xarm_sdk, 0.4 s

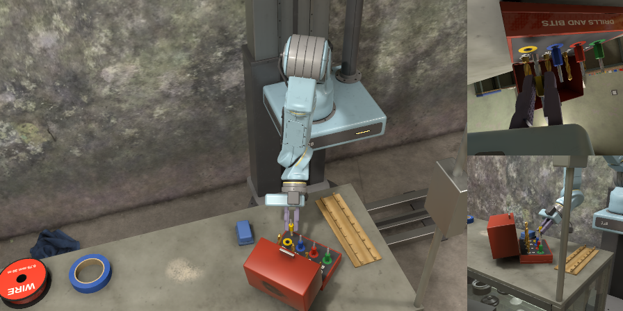R 477 -200 83, 71 -26 -66, 38 92 4, 12. Camera 1367 -521 1250, -71 14 -69, 25 96 -7
arm.set_servo_cartesian([477.3, -200.2, 82.8, 176.6, 48.7, 155.2])
arm.set_gripper_position(146)

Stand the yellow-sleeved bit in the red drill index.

arm.set_servo_cartesian([484.6, -212.7, 76.8, 180.8, 53.1, 160.9])
arm.set_gripper_position(0)
